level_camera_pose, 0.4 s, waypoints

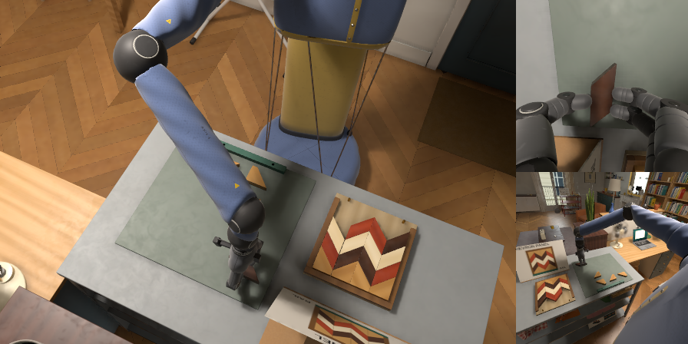R -19 1376 439, 0 100 -1, 42 1 91, 29, tips 0 -27 158, 15 24 160, -15 24 160. Camera 1411, 1 88 48, 100 -2 0
R495844360500600499542501591029t500500500i500500500m500500500

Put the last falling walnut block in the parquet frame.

R502836364500600499542501591014t500505498i500496499m500496499
